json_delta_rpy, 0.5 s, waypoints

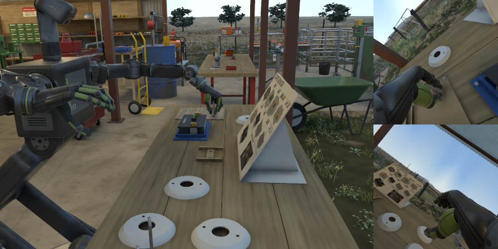R 330 -399 245, 67 19 -71, 69 19 70, 70, tips 15 5 125, 21 89 126, 4 89 125, -12 90 122, -27 91 108. L 558 492 31, 5 -1 -100, -100 0 -5, 7, tips 14 -31 124, 25 -53 126, 6 -54 125, -10 -41 56, -22 -41 51. Base. Camera 640 -1142 460, -13 95 -29, 99 12 -3

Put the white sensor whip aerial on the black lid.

{"right": {"position": {"x": -0.1, "y": -0.1, "z": 0.0}, "thumb": {"thumb_x": 0.2, "thumb_y": 0.2, "thumb_z": -0.4}, "index": {"index_x": -0.1, "index_y": 0.3, "index_z": -0.1}, "middle": {"middle_x": 0.0, "middle_y": -0.2, "middle_z": 0.0}, "ring": {"ring_x": 0.0, "ring_y": -0.2, "ring_z": 0.0}, "little": {"little_x": -0.1, "little_y": 0.4, "little_z": 0.1}}, "left": {"position": {"x": -7.1, "y": -18.0, "z": 85.4}, "rotation": {"roll": 0.1, "pitch": -0.1, "yaw": 0.0}, "grip": 0.00, "thumb": {"thumb_x": 3.0, "thumb_y": -13.0, "thumb_z": -3.0}, "index": {"index_x": -2.4, "index_y": 7.7, "index_z": -2.8}, "middle": {"middle_x": 0.1, "middle_y": 4.1, "middle_z": -2.1}, "ring": {"ring_x": 0.0, "ring_y": -1.0, "ring_z": -0.5}, "little": {"little_x": 0.3, "little_y": -0.3, "little_z": -0.4}}}
